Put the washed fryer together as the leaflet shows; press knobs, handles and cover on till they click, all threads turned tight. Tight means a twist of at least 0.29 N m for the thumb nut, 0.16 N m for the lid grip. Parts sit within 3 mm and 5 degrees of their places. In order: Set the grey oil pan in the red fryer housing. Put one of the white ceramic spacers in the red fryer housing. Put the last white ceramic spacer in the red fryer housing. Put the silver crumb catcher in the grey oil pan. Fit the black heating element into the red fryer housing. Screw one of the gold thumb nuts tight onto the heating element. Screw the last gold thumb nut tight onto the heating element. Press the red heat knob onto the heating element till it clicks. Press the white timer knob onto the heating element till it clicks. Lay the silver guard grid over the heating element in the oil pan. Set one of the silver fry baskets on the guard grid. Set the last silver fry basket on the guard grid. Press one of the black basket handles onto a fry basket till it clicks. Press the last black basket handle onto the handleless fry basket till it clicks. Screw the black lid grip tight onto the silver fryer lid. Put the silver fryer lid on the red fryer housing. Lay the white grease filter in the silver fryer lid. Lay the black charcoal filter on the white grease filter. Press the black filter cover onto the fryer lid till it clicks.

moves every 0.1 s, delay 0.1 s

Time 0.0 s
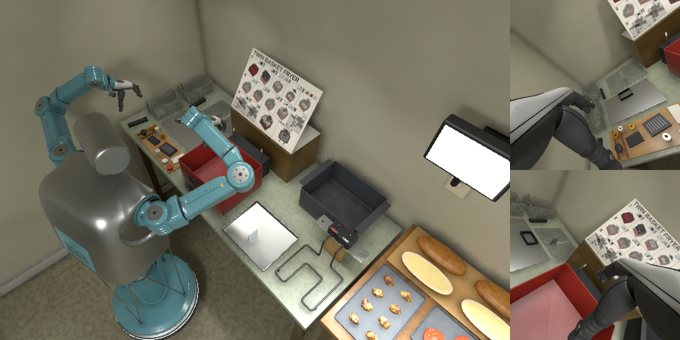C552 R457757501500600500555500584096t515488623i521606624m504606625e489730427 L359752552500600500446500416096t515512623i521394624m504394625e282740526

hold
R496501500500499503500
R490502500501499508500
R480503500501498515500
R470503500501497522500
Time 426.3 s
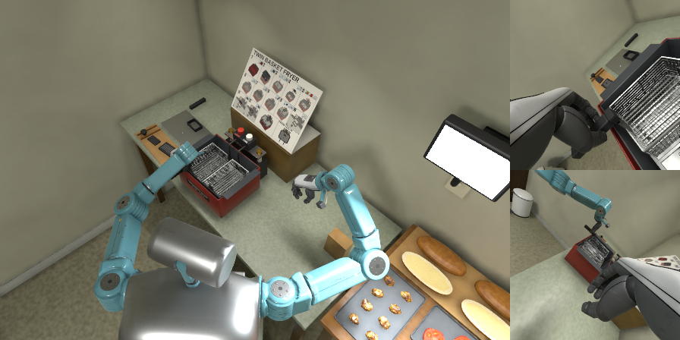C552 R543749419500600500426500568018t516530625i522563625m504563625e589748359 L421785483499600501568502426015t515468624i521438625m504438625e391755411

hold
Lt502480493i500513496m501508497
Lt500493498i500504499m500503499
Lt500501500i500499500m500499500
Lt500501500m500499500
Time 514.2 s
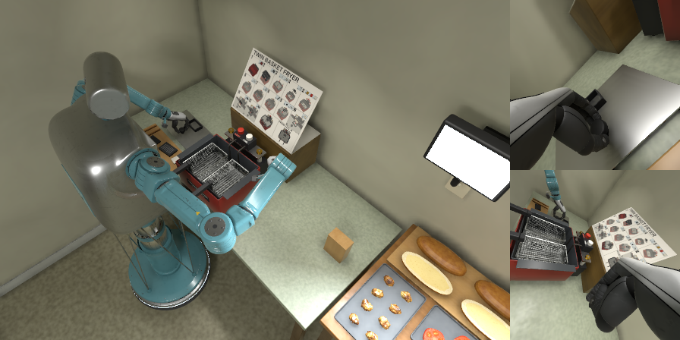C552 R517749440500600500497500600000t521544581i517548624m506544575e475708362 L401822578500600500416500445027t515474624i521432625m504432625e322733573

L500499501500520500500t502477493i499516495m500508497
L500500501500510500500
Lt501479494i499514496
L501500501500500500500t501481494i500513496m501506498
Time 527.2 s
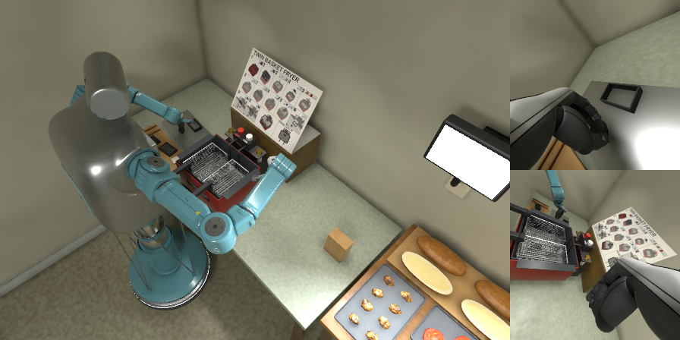C552 R517749440500600500497500600000t521544581i517548624m506544575e475708362 L401822578500600500508500400024t516472624i521433625m503432624e338746570

L500500500500557500500t500485496i500509498m501505499
L500499501500555499500t500488497i499508498m500504499e471473505
L501499501499549499500
L501499501499541499500t499489497i499507498
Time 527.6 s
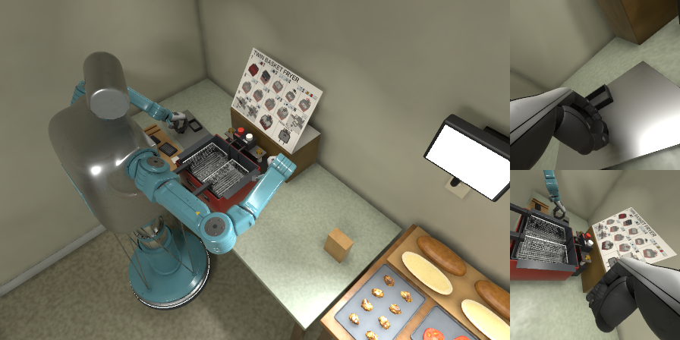C552 R517749440500600500497500600000t521544581i517548624m506544575e475708362 L401822578499600500432500427025t516473624i521433625m504432625e324735573

L501499501500530499500t500487496i500508498
L501499501500520500500t499488497i500507498
L501499501500510500500
Lm501504499
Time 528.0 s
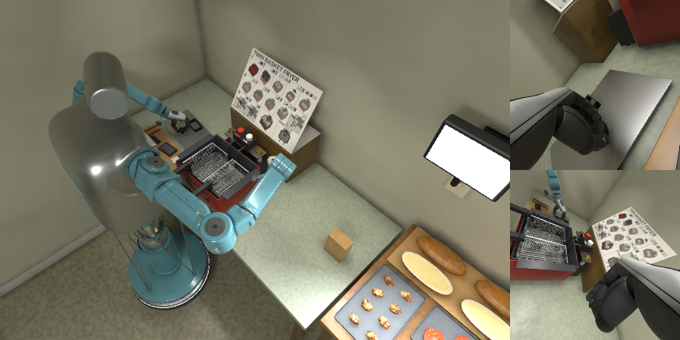C552 R517749440500600500497500600000t521544581i517548624m506544575e475708362 L401822578500600500406500465025t516473624i521433625m504432625e321729574

Lt500487496
Lt500485496i499509498m501506499
hold
Lt500485496i499510498
Li500509498m500506498
L500499500t500487497i500508498m500505498
Lt500488497i500507498
Lt499489498i499506499m500504499
Lt499490498i499505499
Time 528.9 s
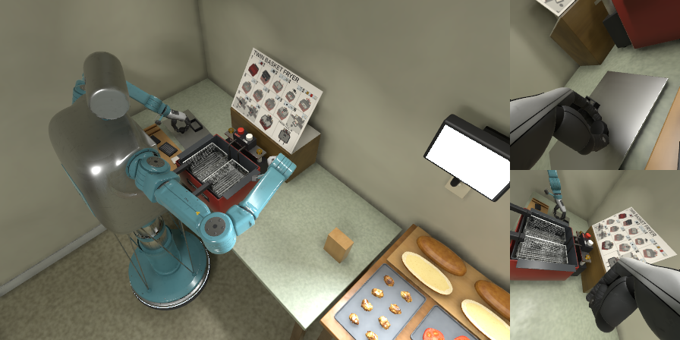C552 R517749440500600500497500600000t521544581i517548624m506544575e475708362 L401822578500600500405500468026t515474624i521433625m504432625e322729574

Lt499491498
Lt500495499i500503499m500502499
L500499500500499500500t501500500i501500500m500501500
L500499500500494500500t500501500i500499500m500499500
L500500500500487500500t500501500i500498500m500498500
L500500500500474500500t500502500i500498500m500497500e501511497
L500500499500458500500t500503500i500497500m500497500
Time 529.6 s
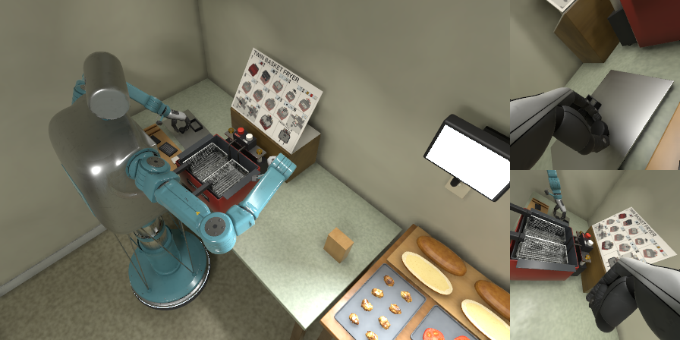C552 R517749440500600500497500600000t521544581i517548624m506544575e475708362 L401822579500600500409500459029t515475625i521432625m504431626e321730574

L501500500500447500500
L501500500500443500500e529527495
L500501500500442500500
L500501500500442501500e540526492
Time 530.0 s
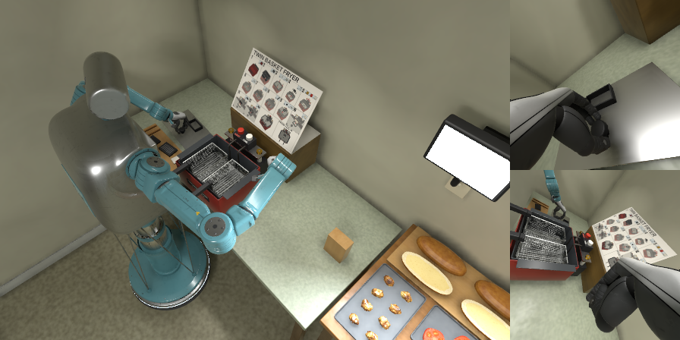C552 R517749440500600500497500600000t521544581i517548624m506544575e475708362 L402821579501600499457500410034t515478625i521429625m504428626e327739572

L499501500500441501500
L500500500500442501500
L500501499500442501500e539520485
L500500499500442501500
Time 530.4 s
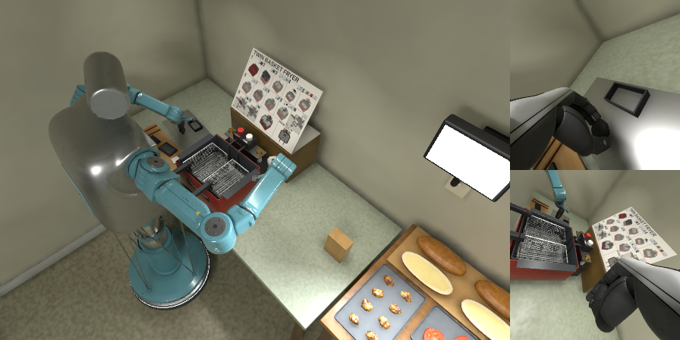C552 R517749440500600500497500600000t521544581i517548624m506544575e475708362 L402821579501600500540500408035t515478625i521429625m504428626e343750567

L500500500500446501500
L499501499499454501500
L499501499500465500500
L500500500500476500500e512499497
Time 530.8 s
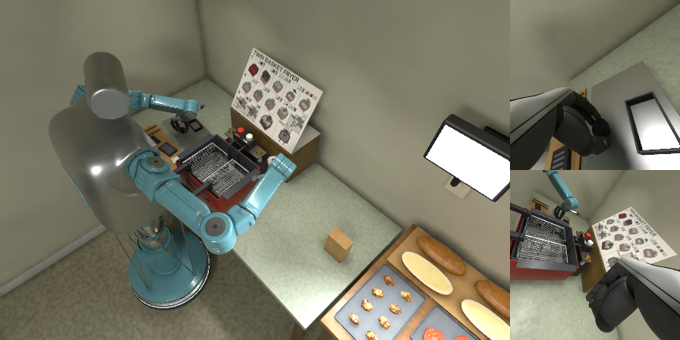C552 R517749440500600500497500600000t521544581i517548624m506544575e475708362 L401822579500600500593500463035t515478625i521429625m504428626e357756561

L500500501500486500500
L501499501501494500500
hold
hold
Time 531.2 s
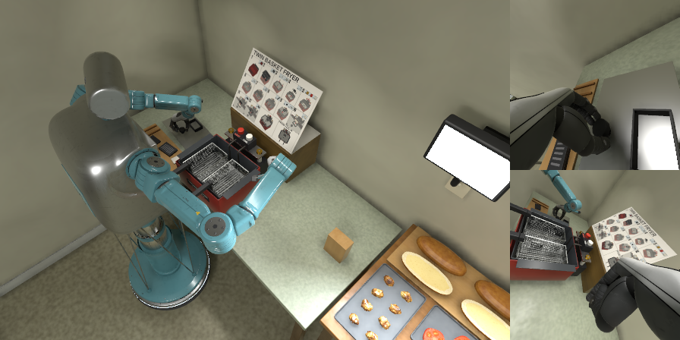C552 R517749440500600500497500600000t521544581i517548624m506544575e475708362 L401822579500600500599500487035t515478625i521429625m504428626e360756560

hold
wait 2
L499501500
hold
hold
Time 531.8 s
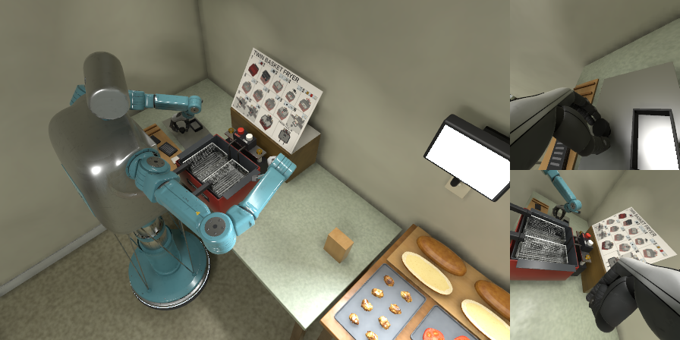C552 R517749440500600500497500600000t521544581i517548624m506544575e475708362 L401822579500600500599500486035t515478625i521429625m504428626e360756560

hold
L501500500500502500500t500498500i500502500m501503500
L501501500500505500500t501485497i500509498m501505498
L501500500500511500500t500496500i500502500m500503500
L500500499500520500500t501491498i500506499m500503499
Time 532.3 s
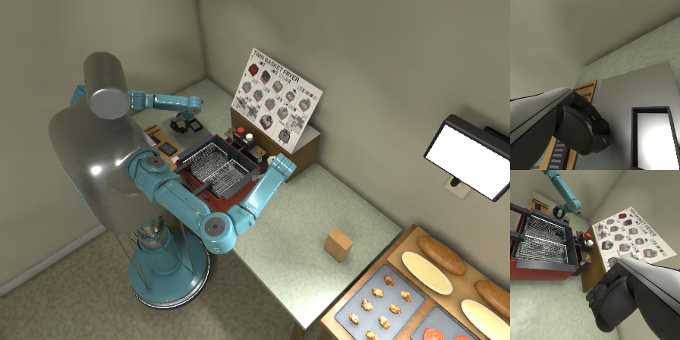C552 R517749440500600500497500600000t521544581i517548624m506544575e475708362 L402822579500600500598500481027t515474624i521431625m504431625e360756560

L500500500500535500500t502479493i499516495m500507498
L500500500500549500500t503466486i499525492m500511496e475489514
L500500500500556500500t503470488i499523492m500509497
L500500500499557500500t503471489m501509497
